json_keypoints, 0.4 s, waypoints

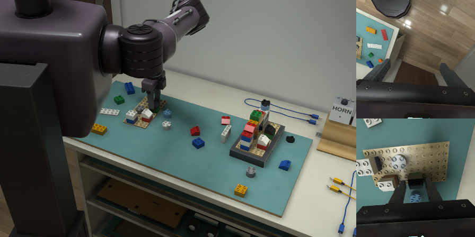R 551 -158 58, 0 0 -100, 96 -28 0, 42. L 432 353 456, 0 0 -100, 0 100 0, 110. Base. Camera -758 -415 991, 79 10 -60, 13 -99 1
{"right": {"points": [550.8, -157.7, 178.5, 521.1, -149.0, 58.4, 581.0, -166.8, 58.6]}, "left": {"points": [432.2, 353.5, 575.6, 432.1, 418.5, 455.6, 432.0, 288.5, 455.6]}, "base": [0.0, 0.0, 0.000]}

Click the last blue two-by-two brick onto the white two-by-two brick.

{"right": {"points": [547.1, -162.6, 208.5, 516.9, -154.4, 88.5, 576.6, -172.7, 88.5]}, "left": {"points": [432.7, 353.4, 575.3, 432.7, 418.5, 455.3, 432.6, 288.5, 455.3]}, "base": [-0.4, 0.0, 0.000]}
